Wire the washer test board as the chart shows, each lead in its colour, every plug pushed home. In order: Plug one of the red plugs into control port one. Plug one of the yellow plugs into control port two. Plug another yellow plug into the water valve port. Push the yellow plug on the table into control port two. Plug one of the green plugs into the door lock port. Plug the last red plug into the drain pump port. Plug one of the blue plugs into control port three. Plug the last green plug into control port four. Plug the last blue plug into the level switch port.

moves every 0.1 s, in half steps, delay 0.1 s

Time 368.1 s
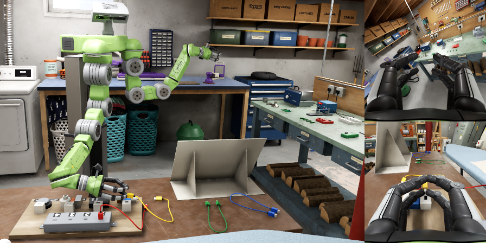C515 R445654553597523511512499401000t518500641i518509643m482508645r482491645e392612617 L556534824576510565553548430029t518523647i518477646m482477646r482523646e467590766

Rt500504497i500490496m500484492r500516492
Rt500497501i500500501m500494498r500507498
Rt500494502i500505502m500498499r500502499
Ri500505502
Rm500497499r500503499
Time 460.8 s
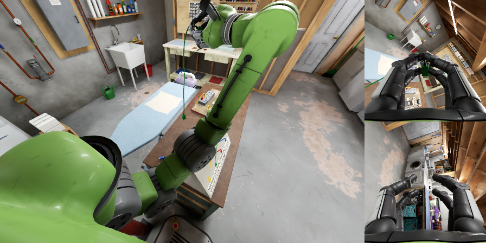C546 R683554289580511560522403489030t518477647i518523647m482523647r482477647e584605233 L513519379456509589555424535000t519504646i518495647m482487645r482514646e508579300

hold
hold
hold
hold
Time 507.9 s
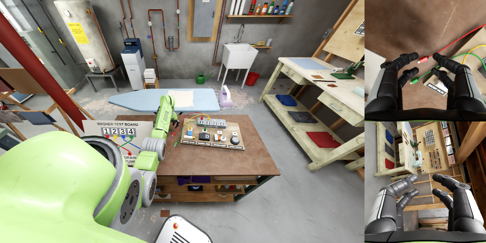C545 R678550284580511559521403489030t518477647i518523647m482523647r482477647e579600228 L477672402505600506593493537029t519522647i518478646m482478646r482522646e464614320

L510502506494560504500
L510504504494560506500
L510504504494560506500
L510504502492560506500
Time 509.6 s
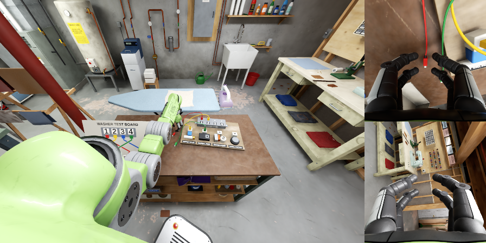C545 R678550284580511559521403489030t518477647i518523647m482523647r482477647e579600228 L481679402497600494587500450018t519517646i518483645m482482645r482517645e469603331

L498532496504498498500t500491497i500512496m500512496r500488496
L498534494t500505502i500492503m500493503r500507503e500506500
Re500496502 L498532496502500500500e502502504
L498526496
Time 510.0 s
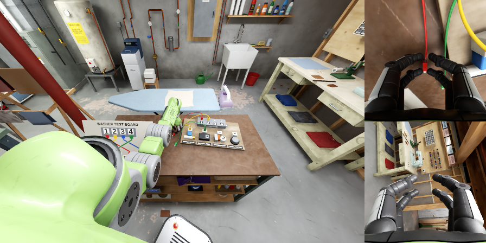C545 R678550284580511559521403489030t518477647i518523647m482523647r482477647e579600228 L481685402497600495587500451011t519514645i518487645m482487644r482513644e469605331

L498518496t500503501
hold
hold
hold
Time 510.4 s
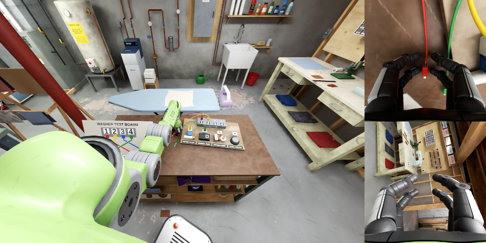C545 R678551283580511559521403489030t518477647i518523647m482523647r482477647e579600228 L481689402497600496587500451021t519519646i518482646m482481646r482519646e469606331

Lt500498500i500502500m500502500r500498500
Lt500495500i500504500m500504500r500496500
hold
Lt500495500i500504500m500504500r500496500
Lt500495500i500504500m500504500r500496500
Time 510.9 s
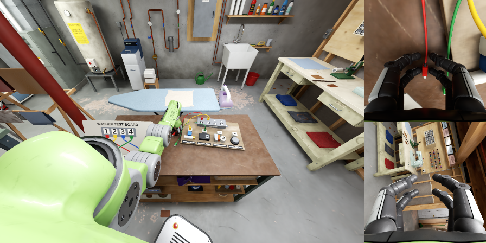C545 R678551284580511559521403489030t518477647i518523647m482523647r482477647e579600228 L481689402497600496587500451012t519513646i518486646m482485646r482514646e469606331

Li500504500m500504500r500496500
Lt500495500i500504500m500504500r500496500
Lt500495500i500504500m500499500r500501500
Lt500495500i500504500m500499500r500501500
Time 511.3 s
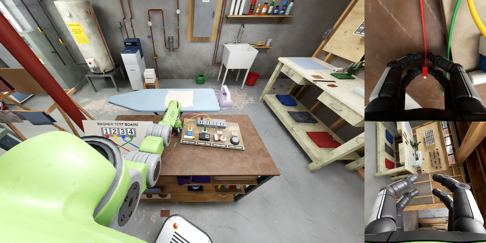C545 R678551284580511559521403489030t518477647i518523647m482523647r482477647e579600228 L481688402497600496587500451003t519509647i518489646m482487647r482513647e469606331

Lt500495500i500504500
Lt500495500i500505500
Lt500494500i500506500
L498502498t500493499i500507499
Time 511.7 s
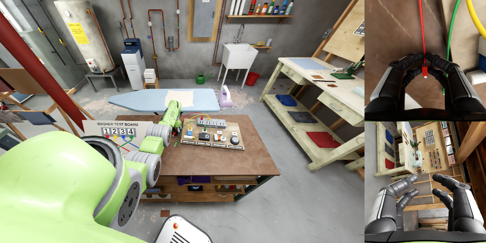C545 R678551284580511559521403489030t518477647i518523647m482523647r482477647e578600228 L481688402498600496587500451001t518507648i518490648m482486647r482514647e469606331

Lt500491496i500512495m500510497r500491497
Lt500478488i500529483m500527487r500473487
Lt500468478i500543469m500540474r500460474
Lt500465476i500545465m500542470r500458470
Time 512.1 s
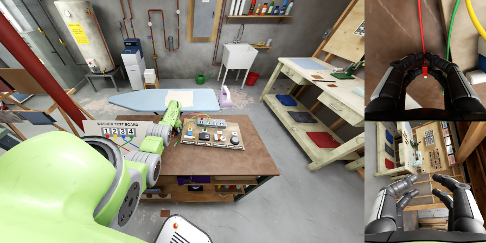C545 R678551284580511559521403489030t518477647i518523647m482523647r482477647e579600228 L481688402497600496587500451000t519504647i518494646m482489646r482510646e469606331

L498496496t500466476
L498486496
L498474498i500542468
L498468498
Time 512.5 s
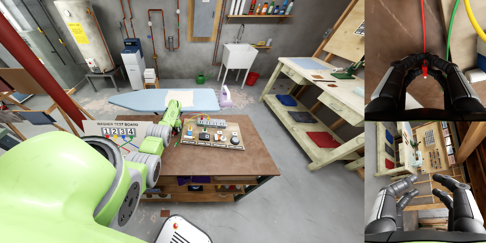C545 R678550284580511559521403489030t518477647i518523647m482523647r482477647e579600228 L481685402497600496587500451000t519505648i518494646m482489646r482510646e469606330

L500464498
L500462498
L500470498
L500480498
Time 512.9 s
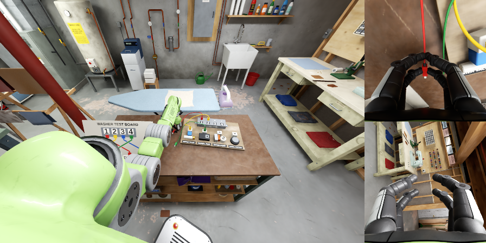C545 R678551284580511559521403489030t518477647i518523647m482523647r482477647e579600228 L481678402497600496587500451000t519505648i518494646m482489646r482510646e469604329

L498490498
L498496498
hold
hold
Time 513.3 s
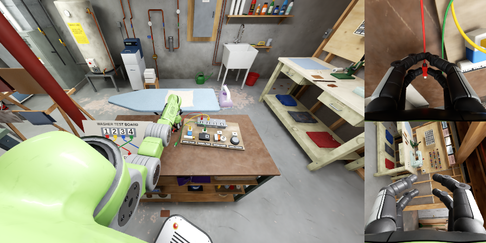C545 R678551284580511559521403489030t518477647i518523647m482523647r482477647e579600228 L481677402497600496587500451000t519505648i518494646m482489646r482510646e469603329

hold
hold
L500498496
hold
hold
